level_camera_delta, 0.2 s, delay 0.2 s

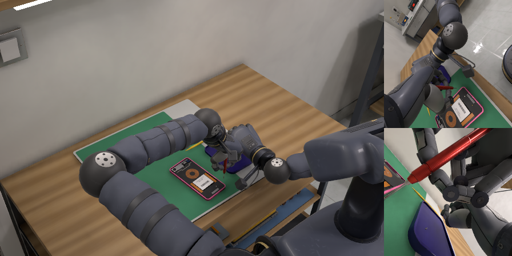R 138 960 1041, -26 64 73, -52 -72 45, 0, tips 35 65 102, 21 42 64, 5 40 64, -10 38 59, -22 38 55. L 108 937 894, -20 98 1, -83 -16 -54, 0, tips 18 -37 107, 19 -56 108, 7 -45 62, -10 -43 56, -22 -42 51. Base. Camera 1796, 2 66 75, 100 -2 0

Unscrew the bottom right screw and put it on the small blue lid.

R501501501t500500500i500500501m500500500r500500500l500500500 L506510507500479500500t501493496i501506497m500500500r500500500l500500500
